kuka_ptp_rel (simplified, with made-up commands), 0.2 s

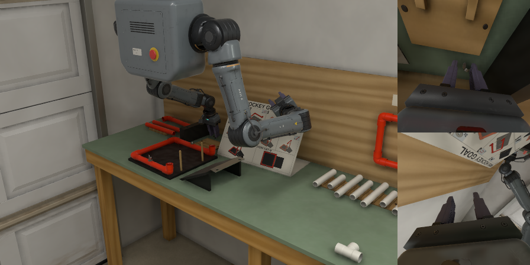R joints -2 14 9 92 -61 19 -26, 505 -155 332, 58 81 11, -63 53 -57, 44. L joints 24 7 -1 46 -14 -56 11, 586 301 31, 24 -1 -97, 1 100 0, 30. Torso joints 713. Base. Camera -1010 -1184 873, 66 66 -36, 70 -71 -4

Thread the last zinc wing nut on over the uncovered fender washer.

L: PTP_REL {A1 -2.88, A2 0.03, A3 1.35, A4 7.37, A5 -1.73, A6 -4.50, A7 1.13}
L: GRIP(42.4)
